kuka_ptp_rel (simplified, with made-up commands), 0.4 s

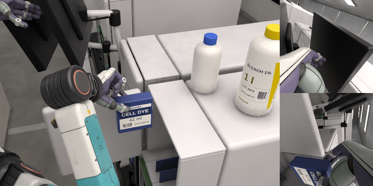R joints 32 104 41 114 110 -99 -25, 254 -390 1696, 48 -49 -73, 72 70 1, 26, tips 15 26 122, 24 66 123, 6 67 123, -8 28 64, -17 31 56. L joints 130 39 -56 111 -95 89 -51, 358 18 1803, 36 -83 -42, -92 -40 0, 93, tips 15 10 122, 21 -103 119, 4 -105 123, -13 -106 119, -28 -102 98. Torso joints 687. Camera -200 -714 2166, 67 41 -62, 51 -86 -1

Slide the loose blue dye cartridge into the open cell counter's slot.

R: PTP_REL {A1 5.00, A2 -15.78, A3 -0.92, A4 12.28, A5 -7.08, A6 -8.52, A7 4.51}
R: GRIP(10.7)
L: PTP_REL {A1 3.62, A2 -0.18, A3 2.45, A4 3.51, A5 3.92, A6 3.71, A7 5.12}
